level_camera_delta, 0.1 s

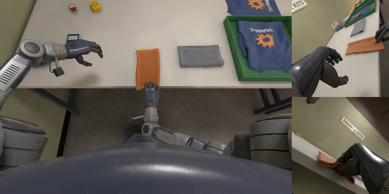R 11 695 337, 1 52 86, 0 -86 52, 0, tips 14 37 125, 22 51 126, 4 52 126, -12 47 122, -28 49 109. L -236 557 402, 26 95 18, -77 31 -55, 50, tips 15 -15 124, 21 -79 125, 4 -80 125, -13 -79 122, -28 -82 109. Base. Head 0 69. Camera 720, 0 93 36, 100 0 0

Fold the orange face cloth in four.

R500490504495500500500t504533485i497482491m501490495r500500500l500500500 L500500500500500500501t500500500i500500500m500500500r500500500l500500500
